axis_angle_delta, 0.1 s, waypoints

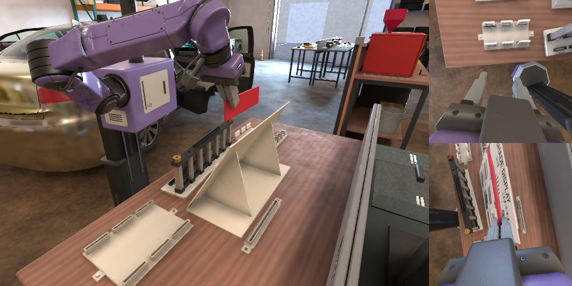R 546 -281 369, 12 48 -87, 97 -23 1, 7. L 335 397 183, 31 -16 -94, -47 -88 -1, 56. Base. Camera 711 -830 537, -32 83 -45, 93 36 -1

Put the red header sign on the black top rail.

right position: -7.8 7.4 -5.5; rotation: 0.14 0.05 0.99 0.5; gripper: 0.1
left position: 0.0 0.1 -0.1
